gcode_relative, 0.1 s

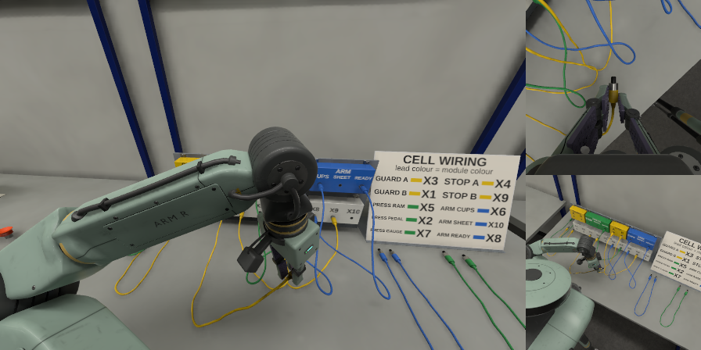R 467 -20 159, 13 -14 -98, -71 -70 0, 14. Base. Camera 247 11 482, 88 10 -46, 12 -99 0

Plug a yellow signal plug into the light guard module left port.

G91 G1 X1.5 Y23.6 Z3.8 A0.0 B0.1 C3.9 S0.2
